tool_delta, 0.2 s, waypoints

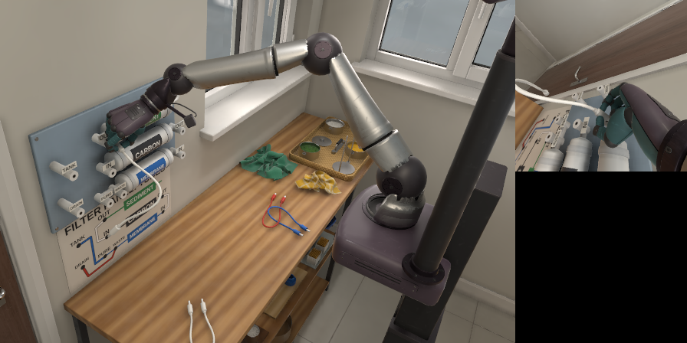R -300 609 938, -45 88 12, -55 -18 -81, 3, tips 17 33 107, 18 57 108, 6 45 62, -10 43 55, -22 42 50. Camera 1108, 5 57 82, 100 -9 0

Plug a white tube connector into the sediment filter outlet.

R506499490500502499497t500508496i503488492m500499501r500500500l501499500
